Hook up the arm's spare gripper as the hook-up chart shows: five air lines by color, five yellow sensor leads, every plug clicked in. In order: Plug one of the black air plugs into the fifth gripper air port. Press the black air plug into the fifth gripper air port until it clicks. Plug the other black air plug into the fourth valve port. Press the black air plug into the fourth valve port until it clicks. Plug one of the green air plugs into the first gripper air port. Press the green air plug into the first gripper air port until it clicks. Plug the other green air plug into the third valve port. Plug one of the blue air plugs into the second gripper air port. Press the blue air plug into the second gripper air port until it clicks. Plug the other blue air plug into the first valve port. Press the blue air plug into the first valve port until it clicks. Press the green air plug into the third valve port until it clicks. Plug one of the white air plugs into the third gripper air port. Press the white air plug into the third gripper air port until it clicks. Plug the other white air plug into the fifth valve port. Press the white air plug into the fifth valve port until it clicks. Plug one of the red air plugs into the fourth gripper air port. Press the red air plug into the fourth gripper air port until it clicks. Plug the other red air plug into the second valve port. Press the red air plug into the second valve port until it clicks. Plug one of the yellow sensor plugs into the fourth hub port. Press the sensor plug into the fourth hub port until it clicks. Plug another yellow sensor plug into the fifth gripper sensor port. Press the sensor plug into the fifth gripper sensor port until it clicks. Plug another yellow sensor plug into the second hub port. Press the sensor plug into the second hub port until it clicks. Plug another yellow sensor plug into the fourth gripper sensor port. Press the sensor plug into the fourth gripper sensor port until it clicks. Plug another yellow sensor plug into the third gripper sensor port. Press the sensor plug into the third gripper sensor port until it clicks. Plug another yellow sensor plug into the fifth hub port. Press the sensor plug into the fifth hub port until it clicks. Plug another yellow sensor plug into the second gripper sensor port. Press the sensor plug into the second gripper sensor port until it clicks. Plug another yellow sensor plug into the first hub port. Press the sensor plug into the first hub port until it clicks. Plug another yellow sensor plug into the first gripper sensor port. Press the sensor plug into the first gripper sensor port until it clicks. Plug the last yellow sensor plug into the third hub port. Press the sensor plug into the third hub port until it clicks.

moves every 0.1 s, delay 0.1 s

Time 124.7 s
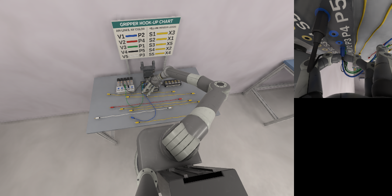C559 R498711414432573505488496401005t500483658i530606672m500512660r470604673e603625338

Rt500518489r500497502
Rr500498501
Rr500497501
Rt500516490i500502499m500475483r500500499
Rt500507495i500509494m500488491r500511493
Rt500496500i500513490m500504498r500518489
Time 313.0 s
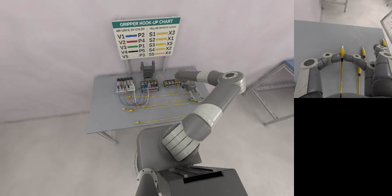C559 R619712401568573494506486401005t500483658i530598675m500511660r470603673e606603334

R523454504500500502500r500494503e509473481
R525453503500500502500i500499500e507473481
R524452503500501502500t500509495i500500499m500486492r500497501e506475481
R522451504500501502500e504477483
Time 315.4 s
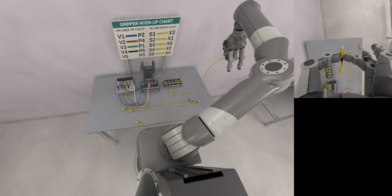C559 R642626406523597494503493400005t500483658i530593676m500511660r470594677e607568314

R470536500501503519500t500516490m500476484
R468535503501503519500t500517488m500474481
R466535507501503517500
R465534510501503516500e509525505
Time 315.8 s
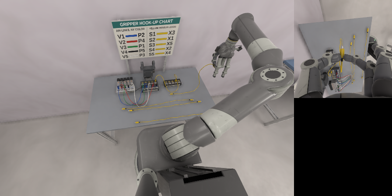C559 R627642407495600496500496400005t500483658i530595676m500511660r470594677e612576313

R463533512501502515500e508529507
R462532515502502514500e509536507
R461531516502502513500e507537509
R461531516501503514500e504539510
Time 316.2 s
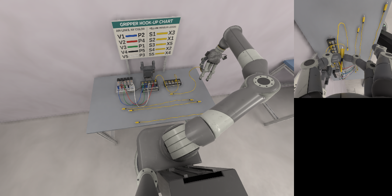C559 R610657413474596498497497400005t500483658i530595676m500511660r470594677e616589316

R461531516501503514500e502541512
R461532516502502513500e501539509
R462531516502502513500e498536510
R461531516502502514500
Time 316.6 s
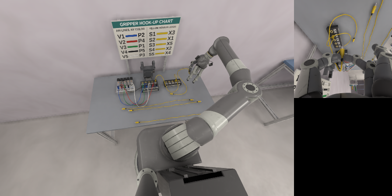C559 R592671420454589500494497400005t500483658i530595676m500511660r470594677e616606321

R461532516502503514500e494546510
R462532516502503513500e492546508
R465532514502502512500e489540510
R469532513502502511500e487542508
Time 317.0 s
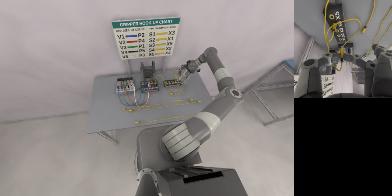C559 R574685427437578504491497400005t500483658i530595676m500511660r470594677e613625326

R475532510501502510500e486539505
R481532507501502508500e488531503
R487530506501502507500t500516489i500499500m500476484e488525503
R489526504501501506500t500517489m500475483
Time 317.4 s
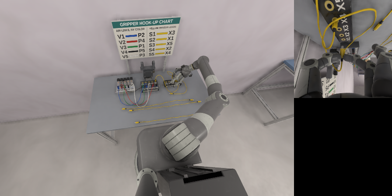C559 R564697431428569506489497401005t500483658i530595676m500511660r470594677e607641329

R493521503501501504500m500476484
R495514502501501502500t500514492i500498501m500479487r500497501
R498508500t500511494i500496502m500484490r500496501e500501500
Rt500510495i500498501m500485492r500498501
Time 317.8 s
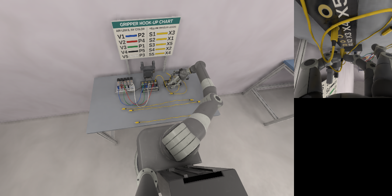C559 R560707433423563507488497401005t500483658i530593677m500511661r470593677e603648331

R501500500500500500500i500501500r500501500
Rr500502499
hold
hold
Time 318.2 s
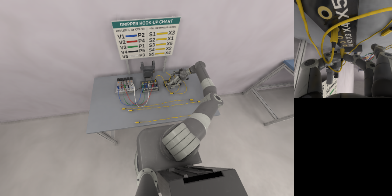C559 R561708433423563507488497401005t500483659i530593677m500511661r470592677e603647331

Ri500501499r500502499
hold
hold
hold
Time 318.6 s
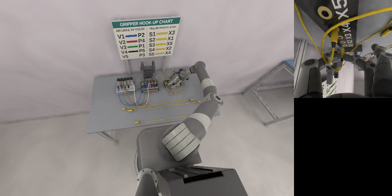C559 R561707433423563507488497401005t500483659i530594676m500511661r470594676e603647331

hold
hold
hold
hold
R499502500501500502500
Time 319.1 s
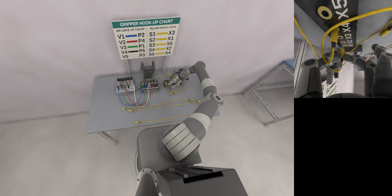C559 R561707433423563507488497401005t500483659i530594676m500511661r470594676e603647331

R499504499502500503500e501503497
R500506499502500503500e501501497
R501507499502501503500e501502499
R500508499e500502500
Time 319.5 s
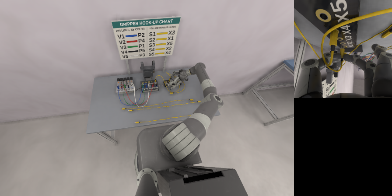C559 R560709433421561509488499401005t500483659i530594676m500511661r470594676e603648330

R500508499e500499502
R499506500e499499503
R499506500t500512493i500501500m500482489e498503502
Rt500513492m500480487
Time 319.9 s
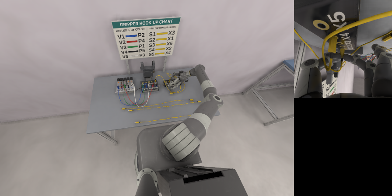C559 R560712433420559510487500401005t500483659i530594676m500511661r470594676e603648331

Rt500515491m500477485
Rt500517490m500475483
Rt500518488m500472480
Rt500519488r500501500
R501501500t500513491i500508497m500479486r500509496
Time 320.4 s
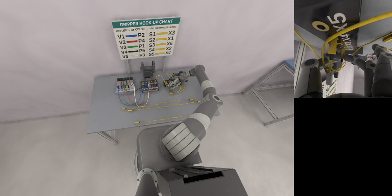C559 R560712433420559510487500401005t500483659i530595676m500511661r470594676e603648331

R500500500t500503496i500517491m500496494r500517491
R499499500499499497500t500495500i500522487m500508499r500522487
R498498500498499495500t500494500i500517489m500510499r500519487e500497501
R496496500497500492500t500493500i500513490m500511501r500515489
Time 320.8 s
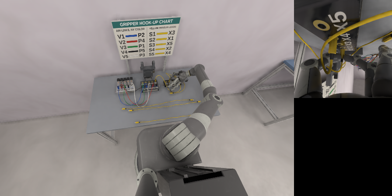C559 R560712433422561509488499401008t500482658i530614666m500513659r470613666e603648331

R495497501497500489500t500497500i500507494m500505501r500509492e503490502
R496497501497500490500t500499499
R497498501498500494500i500505496m500499500
R499499501499500497500i500505496
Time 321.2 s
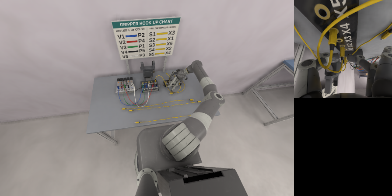C559 R559711433431572506488496401020t500477658i530621661m500521660r470624657e604644332

Ri500503497
hold
Ri500502498
Rt500504500i500502498m500496500
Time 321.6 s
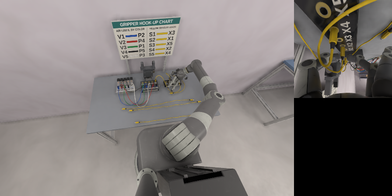C559 R558711433432573506488496401020t500477657i530622660m500520660r470624657e604643332

Rt500505500i500503497m500495500
Rm500495500
Rt500504500m500495500
Rm500495500
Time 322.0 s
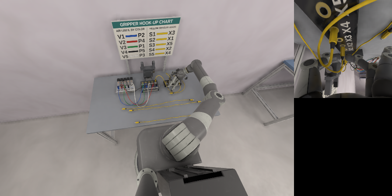C559 R558711433432573506488496401011t500481658i530621660m500516660r470624657e604643332

Rt500498500m500495500
Rt500501499i500503497m500496498r500499501
Rt500507495i500500499m500488492r500496503
Rt500514492i500497503m500481487r500494505
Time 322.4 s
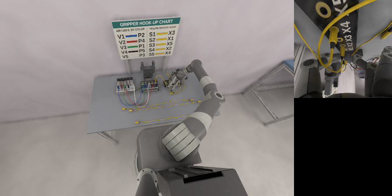C559 R558711433432573506488496401008t500481658i530620661m500512660r470624657e604643332

Rt500515491i500494505m500479486r500492506
Ri500494505m500478485r500492506
Rt500512493i500492506m500482488r500492506
Rt500508495i500492506m500487492r500492505
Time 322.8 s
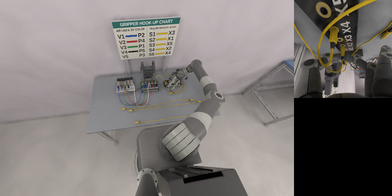C559 R558711433432573506488496401006t500483657i530614666m500512659r470615664e604643332

Rt500506496m500490494r500492505
Ri500497502r500492505
R500501500r500493504
R500502500r500494504
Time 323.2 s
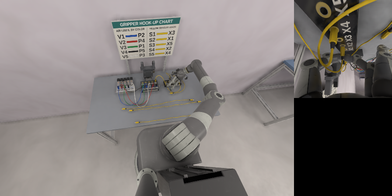C559 R558711433432573506488496401006t500483657i530607671m500512659r470606670e604643332

R501505500t500507496m500489493r500494504
R501508499t500509495i500501499m500486492r500495503
R500510499t500510495m500483490r500493504
R500512499t500512494i500499500m500481489
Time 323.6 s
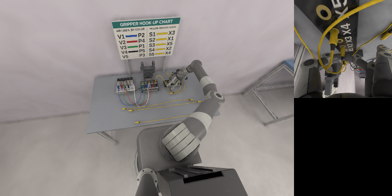C559 R559712434432573506488497401006t500483656i530607671m500512659r470600674e603643333

R499512499t500513493i500497502m500478487r500496502
Rt500515491i500495503m500476484
R499506499i500495503
R499502499i500498501
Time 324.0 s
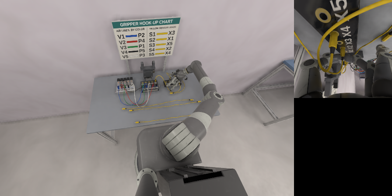C559 R559713434432573506488497401006t500483656i530604673m500513659r470595676e603644333

R499500500i500499501
R499498500
hold
R500498500t500512493i500502499m500480487r500498501
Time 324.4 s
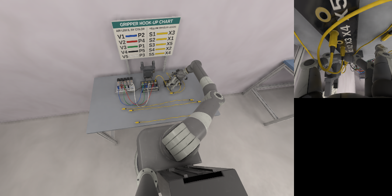C559 R559712433432573506488496401006t500483657i530603673m500512659r470595676e603643332

Rt500508495m500485491r500495502
Rt500506497m500490494
Ri500502499r500499500
Ri500502498r500502499
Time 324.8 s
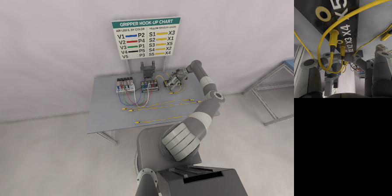C559 R559712433432573506488496401006t500483657i530605672m500512659r470591678e603643332

Rt500503498i500501499m500495497r500501499
Rt500500499i500499500m500499500r500499500
Rt500498500i500502499m500501500r500499501
Rt500497500m500503500
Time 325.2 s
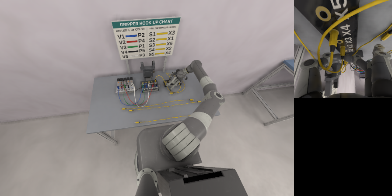C559 R559712433432573506488496401006t500483657i530600675m500512660r470591677e603643332

Rt500495500m500505500
Rt500493500i500508495m500509500r500509496
Rt500495501i500508495r500517491
Ri500513490r500523487
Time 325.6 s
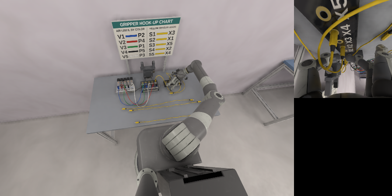C559 R559712433432573506488496401018t500477657i530607671m500519660r470595676e603643332

Ri500509493r500523485
hold
Ri500514488r500510492
R501499499i500514489r500505495
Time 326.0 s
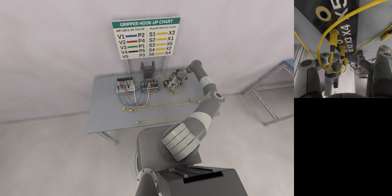C559 R559712433432573506488496401023t500475658i530612668m500522660r470620661e603643332

R504497499
R508494499r500502498
R512490499i500502498
R517486499
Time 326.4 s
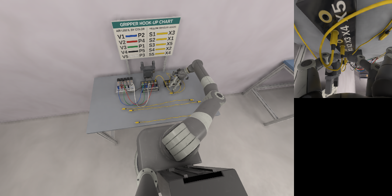C559 R560711433432573506488496401023t500475658i530624657m500522660r470623657e604642332

R519479499e504493499
R520473498e504495498
R518467498500499499500e505489498
R514463497e507483500
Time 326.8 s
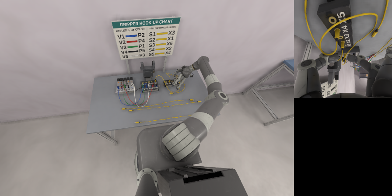C559 R570700432432573506488496401023t500475658i530625657m500522660r470624657e606640331

R509464496500497497500
R503471494500495494500
R498480491501493491500
R495491488502491488500
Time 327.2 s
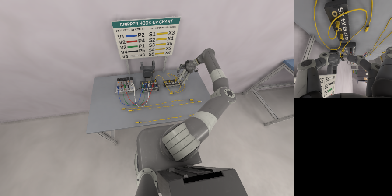C559 R573685430437578503493498400023t500475658i530625657m500522660r470624657e609630330

R493498487502490487500
R492500486502489486500
R492502485501489485500e503487497
R492501485501489485500e502487498
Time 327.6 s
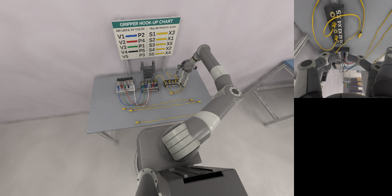C559 R570685424455589497509502400023t500475658i530625657m500522660r470624657e612623327

R492502485502489485500e502488498
R492502486502489485500
R491502486502489485500
R491503485502489485500e499477501
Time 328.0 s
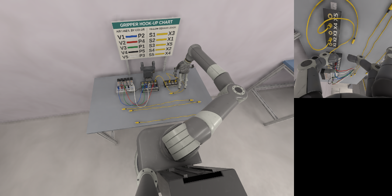C559 R568687417477597495526501403023t500475658i530625657m500522660r470624657e613619327

R492502485502489485500e498478502
R492501484501489485500e496483504
R492504485501490485500e495486505
R492507486502490486500
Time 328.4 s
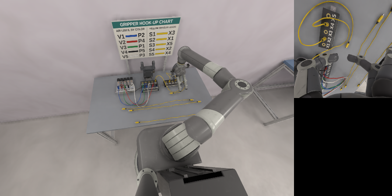C559 R564687410502600496541496409023t500475658i530625657m500522660r470624657e612609327

R492512486502491487500
R493520487501492489500
R494529489501494492500e495512508
R496537491501495494500e498521505
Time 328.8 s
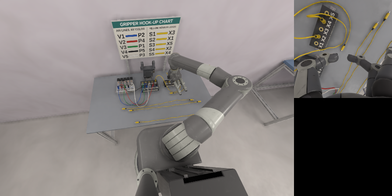C559 R562694404520598501552490415023t500475658i530625657m500522660r470624657e610606330

R497539492501496495500e497522505
R496535493501497496500e496520506
R496526495500498497500
R498518496500499498500
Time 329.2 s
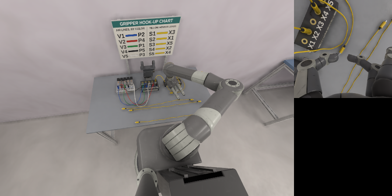C559 R560710401527596503556487418023t500475658i530625657m500522660r470624657e609615332

R500511498e499508501
R500503499501499499500e502506500
hold
R499499500500500500500
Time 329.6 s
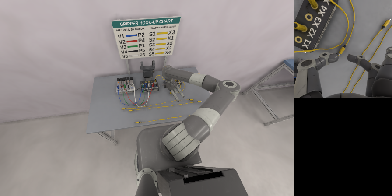C559 R560714400529596504557486419023t500475658i530625657m500522660r470624657e608618333

hold
R500500501
R500501500t500496500m500505500
R500504500
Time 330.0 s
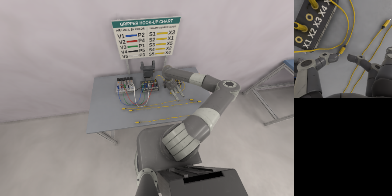C559 R560714400529596504556486419023t500475658i530625657m500522660r470624657e608618333

R500508500500501500500
R500512501
R499514501
R499515500500501500500e499512500
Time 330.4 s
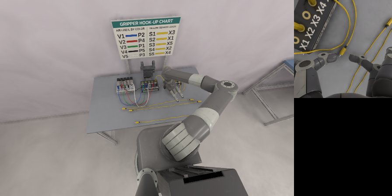C559 R560718401529596503556486418032t500472658i530625657m500527660r470624657e608620333

R499514500e499512500
R500511500e500508499
R500509500e500507499
R500506500
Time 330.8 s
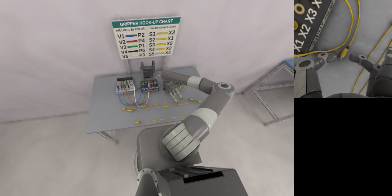C559 R560724401529596503555486418032t500471658i530625657m500527660r470624657e607625334

R500504499
hold
R500502499
Rt500499501
hold
Rt500506501m500495500
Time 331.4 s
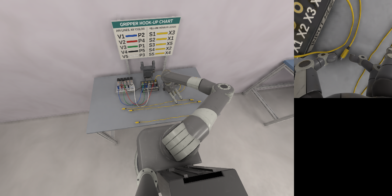C559 R560725401529596503555486417031t500472657i530625657m500527660r470624657e607626334

Rt500505501
Rt500504501
Rt500502501m500495500
Rt500502501m500495500
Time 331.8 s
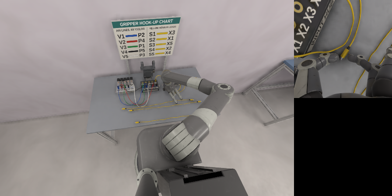C559 R560725401529596503555486417022t500476657i530625657m500522660r470624657e607626334

hold
Rt500503500m500495500
Rt500503500m500495500
Rt500503500
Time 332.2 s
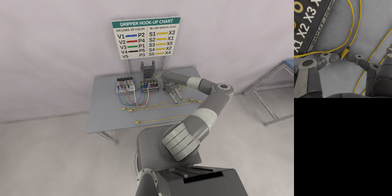C559 R560725401529596503555486418015t500479657i530625657m500517660r470624657e607626334

Rt500503500m500495500
Rt500503501m500495500
Rt500501500m500496498
Rt500507496i500494505m500486491r500496504
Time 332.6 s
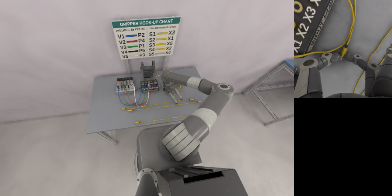C559 R560725401529596503555486418009t500482657i530625657m500514661r470624657e607626334

Rt500511493i500493506m500479486r500493506
Ri500493506m500481487r500493506
Rt500513493i500492506m500479487r500492506
Ri500492506r500492506
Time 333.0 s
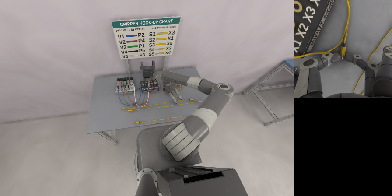C559 R560725401529596503555486418006t500482657i530618663m500512659r470618662e607626334

Rt500511494i500492506m500481489r500492506
Rt500513493i500492505m500479487r500492505
Rt500514492i500492505m500476484r500492505
R500500500t500515492i500493504r500492505
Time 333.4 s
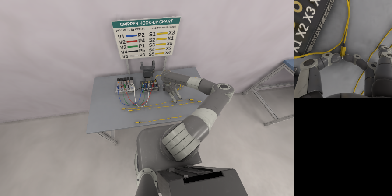C559 R560725401529596503555486418006t500483657i530608670m500512660r470609669e607626334

R501498499t500516491i500493504m500474483r500492505
R501495497500501500500t500515492i500494503m500476485r500493504
R502493494500504500500t500512493i500495503m500481489
R503494491500508500500t500511494i500495502m500483490r500496502
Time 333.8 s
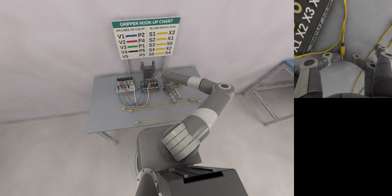C559 R560724400529596503554486417005t500483658i530600674m500511660r470600674e607625334

R503495489500511500500t500509495i500496502m500486492r500497501e503495497
R503497488500514500500t500511494m500484490
R503500488500516500500t500512492i500498501m500481487r500498501
R503502490500516500500t500514491m500479486r500498501
